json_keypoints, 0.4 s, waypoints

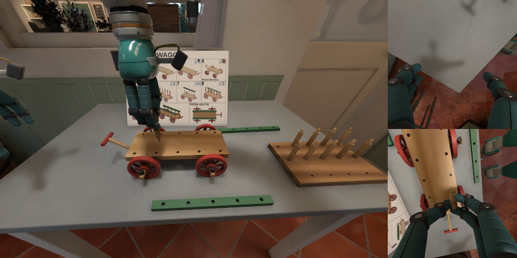R 445 74 901, -6 -2 -100, -99 16 6, 0, tips 0 -9 145, 12 12 148, -12 2 144. L 439 379 881, 1 0 -100, -85 -53 0, 118, tips 0 69 145, 12 -67 147, -12 -67 147. Base. Head -3 36. Camera 196 -4 1051, 81 -4 -58, -5 -100 0
{"right": {"points": [452.2, 75.8, 1021.0, 454.5, 72.0, 900.6, 434.7, 75.1, 901.8], "thumb": [0.0, -9.0, 145.3], "index": [11.5, 11.7, 147.7], "middle": [-11.5, 2.3, 143.9]}, "left": {"points": [438.1, 379.6, 1001.3, 380.3, 342.4, 881.0, 497.3, 416.2, 881.5], "thumb": [0.0, 68.7, 145.4], "index": [11.5, -66.7, 146.7], "middle": [-11.5, -66.8, 146.6]}, "base": [0.0, 0.0, 0.000], "head": [-0.051, 0.620]}

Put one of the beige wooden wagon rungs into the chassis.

{"right": {"points": [443.9, 142.8, 1002.4, 445.5, 138.8, 882.0, 425.6, 139.3, 883.4], "thumb": [0.0, -0.2, 141.3], "index": [11.5, -1.3, 142.6], "middle": [-11.5, 1.3, 143.5]}, "left": {"points": [437.9, 379.6, 1001.3, 380.2, 342.3, 881.0, 497.3, 416.2, 881.6], "thumb": [0.0, 68.3, 145.4], "index": [11.5, -66.5, 146.7], "middle": [-11.5, -66.6, 146.7]}, "head": [-0.053, 0.619]}
